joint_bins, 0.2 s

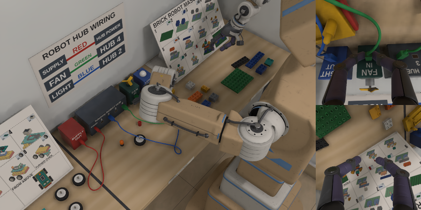R joints 113 37 -107 121 -66 -6 118, 423 -193 162, 34 17 -93, 50 80 33, 30, tips 0 -24 146, 0 23 146. L joints 90 18 -114 84 -48 -32 59, 567 165 44, 61 -2 -80, 4 100 1, 8, tips 0 13 145, 0 -12 146. Torso joints 486. Base. Camera -92 805 1152, 40 -47 -78, -76 -65 -1

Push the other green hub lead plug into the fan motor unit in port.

128 128 128 128 128 128 128 45 128 130 128 128 126 128 128 128 128 128 128 128 128 0 128 142 136 128 107 141 128 128 128 128
